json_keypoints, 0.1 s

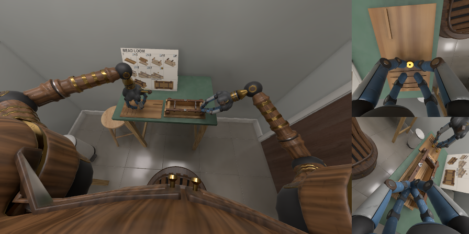R 572 -118 104, -5 76 -64, 100 7 0, 5, tips 0 -13 178, 11 0 179, 0 12 178, -12 0 178. L 581 332 57, 0 -1 -100, -70 -71 1, 34, tips 0 27 179, 27 0 179, 0 -26 179, -27 0 179. Base. Camera 104 9 726, 52 6 -85, 12 -99 0
{"right": {"points": [578.5, -209.3, 181.6, 559.6, -118.6, 104.4, 584.3, -116.9, 104.4], "thumb": [0.0, -12.7, 178.5], "index": [11.4, -0.2, 178.5], "middle": [-0.2, 11.7, 178.4], "ring": [-11.9, -0.3, 178.1]}, "left": {"points": [580.9, 332.4, 177.0, 561.7, 312.4, 57.2, 599.5, 350.8, 56.9], "thumb": [0.0, 27.0, 178.7], "index": [27.0, 0.2, 178.7], "middle": [-0.2, -26.4, 178.5], "ring": [-26.6, 0.4, 179.0]}, "base": [0.0, 0.0, 0.000]}

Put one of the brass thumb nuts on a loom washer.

{"right": {"points": [578.5, -209.3, 181.7, 561.9, -118.5, 104.5, 581.9, -117.1, 104.4], "thumb": [0.0, -10.5, 177.4], "index": [7.4, -0.2, 176.5], "middle": [-0.2, 7.6, 176.4], "ring": [-8.8, -0.2, 176.1]}, "left": {"points": [581.1, 331.5, 172.6, 562.2, 312.2, 52.7, 600.1, 350.3, 52.6], "thumb": [0.0, 26.8, 178.7], "index": [27.2, 0.2, 178.5], "middle": [-0.2, -26.7, 178.4], "ring": [-26.6, 0.4, 179.1]}, "base": [0.1, 0.0, 0.000]}
